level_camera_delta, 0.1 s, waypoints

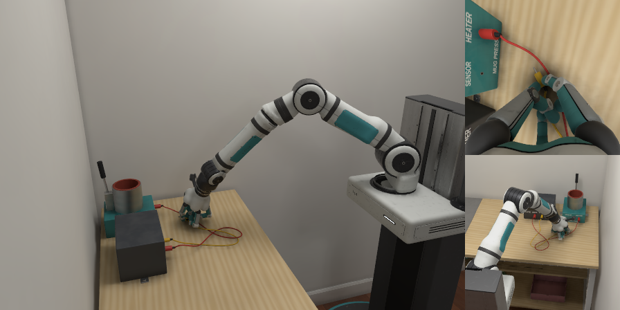R -180 755 1283, -44 86 27, 73 51 -45, 39, tips 0 28 100, 10 -3 149, 16 22 108, -16 21 108, -11 -2 150. Base. Camera 773, 0 37 93, 100 1 0

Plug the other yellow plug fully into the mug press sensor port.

R499486500500500500499t500500500i489503493m500500500r500500500l511501495 B500500500
